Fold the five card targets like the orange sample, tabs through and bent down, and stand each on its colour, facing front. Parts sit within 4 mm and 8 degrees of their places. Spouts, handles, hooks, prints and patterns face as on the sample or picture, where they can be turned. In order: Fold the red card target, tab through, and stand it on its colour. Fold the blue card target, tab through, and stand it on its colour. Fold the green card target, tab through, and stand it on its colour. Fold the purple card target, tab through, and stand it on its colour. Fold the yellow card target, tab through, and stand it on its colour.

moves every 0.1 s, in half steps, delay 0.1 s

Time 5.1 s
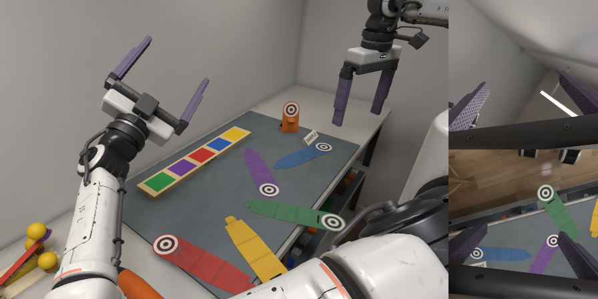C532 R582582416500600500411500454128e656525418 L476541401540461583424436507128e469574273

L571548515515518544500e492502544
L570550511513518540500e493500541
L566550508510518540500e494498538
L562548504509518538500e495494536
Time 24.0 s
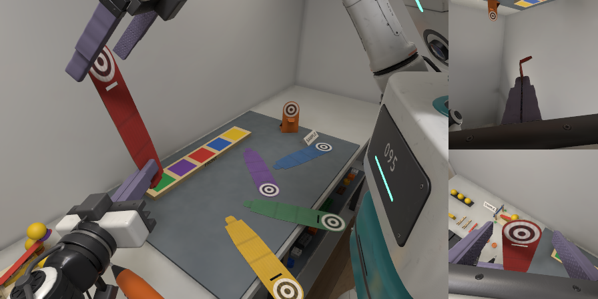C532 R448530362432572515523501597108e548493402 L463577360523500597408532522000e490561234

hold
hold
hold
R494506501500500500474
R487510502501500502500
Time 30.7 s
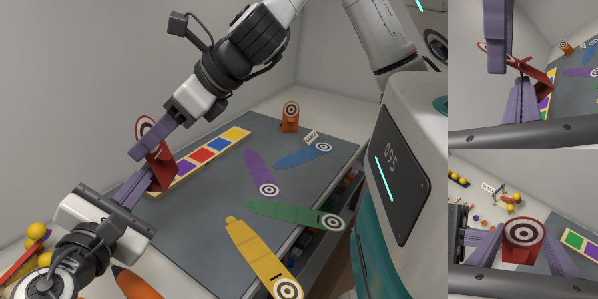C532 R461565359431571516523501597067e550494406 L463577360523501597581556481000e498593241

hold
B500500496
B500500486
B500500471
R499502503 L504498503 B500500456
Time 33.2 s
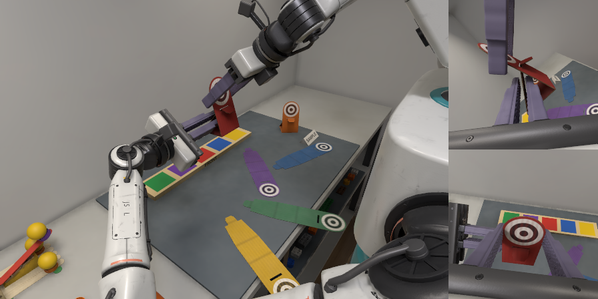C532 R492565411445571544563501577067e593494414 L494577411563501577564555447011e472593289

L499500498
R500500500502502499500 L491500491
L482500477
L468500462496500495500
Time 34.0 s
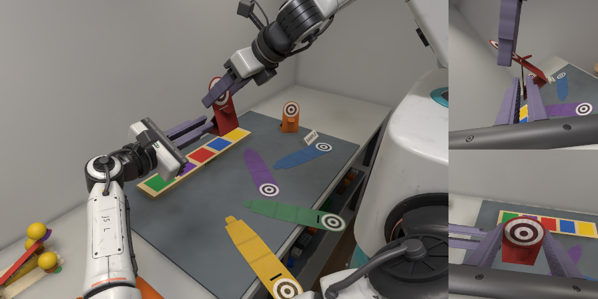C532 R492566412445571545564500577067e592494414 L487577402563501577569544443011e471592281

R491550564501500502500 L489500487457500447500
R487566584504500503500e493544550 L492502488459500447500
R484576596504500505500e493576577 L492500488460500448500
R483578599e498596588 L491502491457502447500
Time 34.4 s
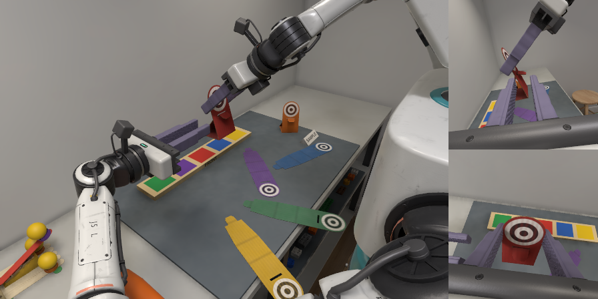C532 R490577426444569546564500577067e591500422 L484577398563501577577497437026e469589278

R485576598504500503500e504594573 L491502491456502446500
R485574594504500505500e507592561 L492500488458500445500
R484572592e504580545 L491500486459500447500
R482572586504500503500e500568531 L492500488457500447500
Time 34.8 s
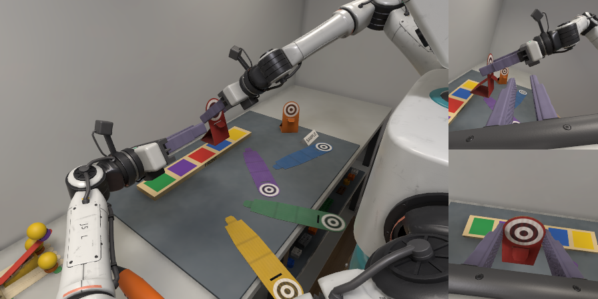C532 R487594447443567547564500577067e591521439 L482578396564500577565447446026e468585275

R476572580504500503500e494574525 L492502488456500446500
R467572569 L492500488457500447500
R460568559501500502500 L493502490460500448500
R458556542 L490500489461500450500
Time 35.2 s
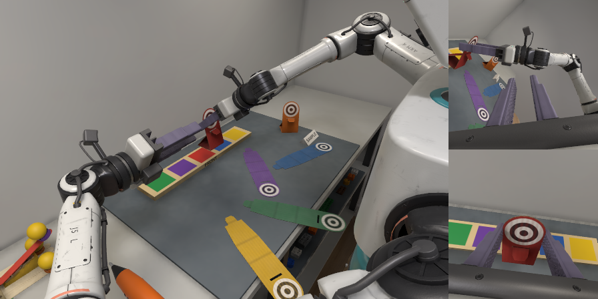C532 R482610465442566549564500577067e589537444 L480578393564501577536411471026e466581272

R464544526 L492502488462500454500
R474528515 L495500494472500465500
R484516508 L498500496483500479500e496486497
R492506502 L499500498493500490500
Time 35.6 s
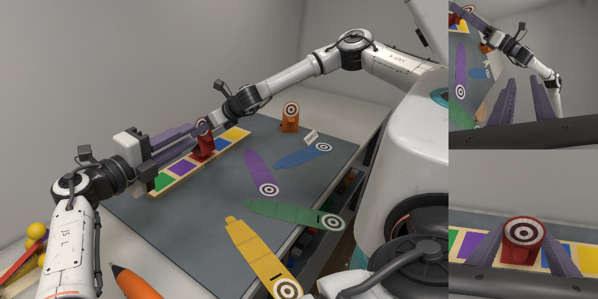C532 R475621473442565549564500577067e582546443 L479578391564500577504400497026e466578271

R496500500
hold
hold
hold
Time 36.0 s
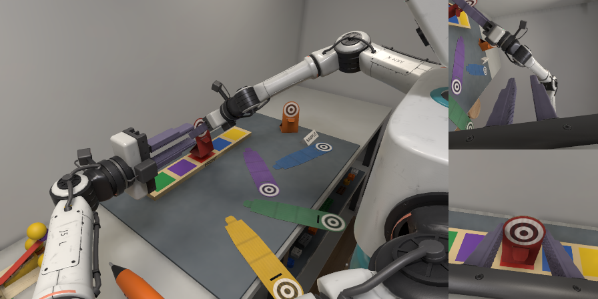C532 R474622473442565549564500577067e581546442 L478578391564500577500400500026e465577270

hold
hold
L500502500
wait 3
R502506499
R502514499501500502500
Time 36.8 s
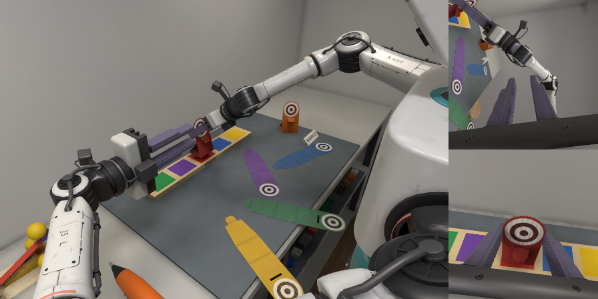C532 R474622473442565549564500577067e581546442 L478578391564500577500400500026e465577270

R502518499
R500518500
R500512500
R500508500
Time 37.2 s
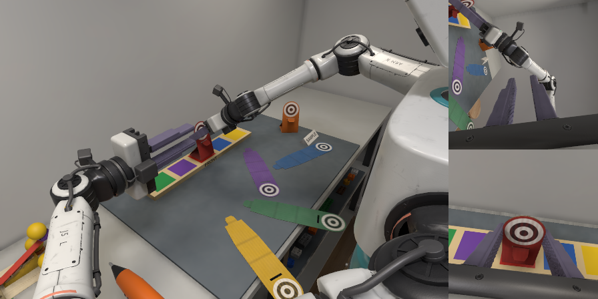C532 R474625473441564549564500577067e581549443 L479578391564500577500400500026e465577270

hold
R500500500500500500517
hold
hold
hold
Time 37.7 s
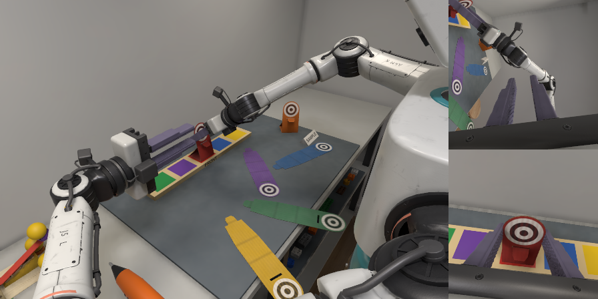C532 R474626473441564549564500577067e581549443 L478578391564500577500400500026e465577270

hold
hold
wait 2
R505492496e504486500
R509482491
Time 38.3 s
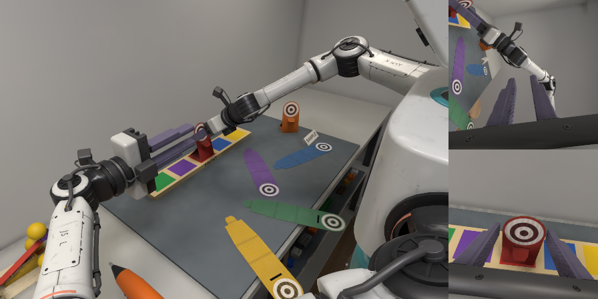C532 R474626473441564549564500577084e581549443 L478578391564500577500400500026e465577270

R518468487
R526454481
R542446476500496496500
R555446476499492489500
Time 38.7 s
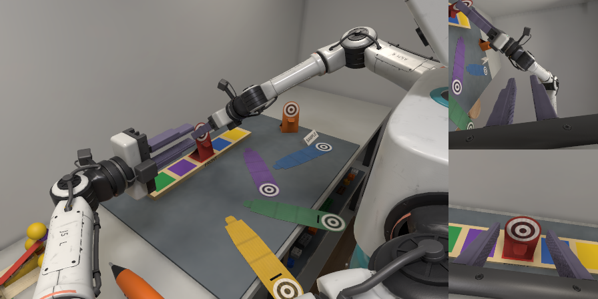C532 R479618469441564549564500577084e585544444 L478578391564500577500400500026e465577270

R574466487501484479500e568468516
R587492496503476470500e577476516
R603514506503468461500e581492516
R614528512502462454500e579498513
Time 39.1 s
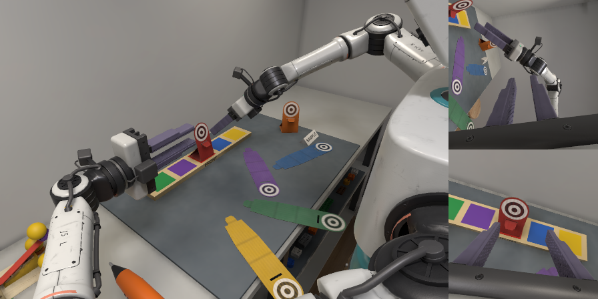C532 R496612467447574542551488585084e600536447 L479578391564500577500400500026e465577270

R620534513502458453500e579512511
R622534514500456453500e575518508
R623536516496452455500
R623534516493450457500
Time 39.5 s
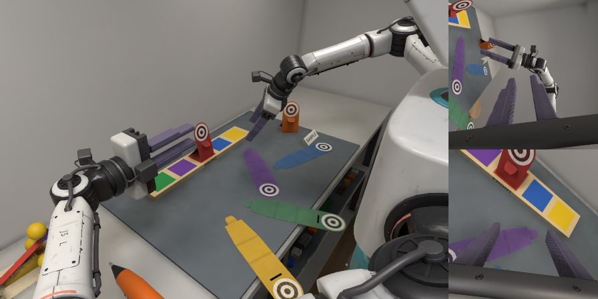C532 R522619469463589528515476596084e617538449 L478578391564500577500400500026e465577270

R622534514492450460500
R622532514491450462500e550528498
R623536516487450464500
R618540514486452467500
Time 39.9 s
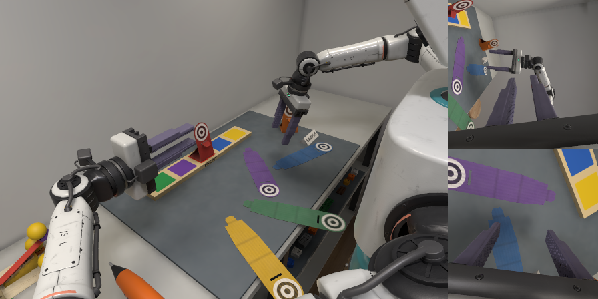C532 R549626472483598511472485595084e631543449 L478578391564500577500400500026e465577270

R592540511488462475500
R563538507491474482500
R535530503497486488500
R514522502499494494500
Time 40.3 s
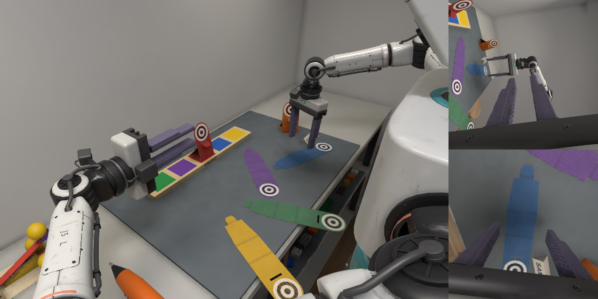C532 R567634474498600500447499585084e636547448 L479578391564500577500400500026e465577270

R503512501
hold
hold
hold
R498514501
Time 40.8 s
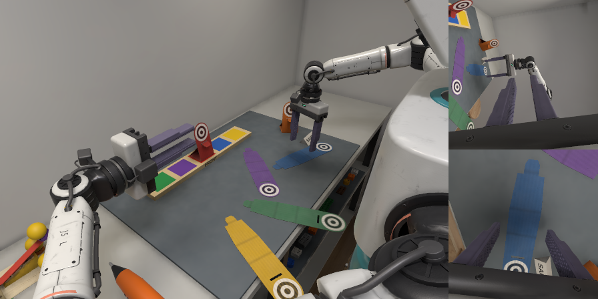C532 R568637474500600500446500584084e635548448 L478578391564500577500400500026e465577270

R498530501
R500546500e493520503
R500554500
R500546500
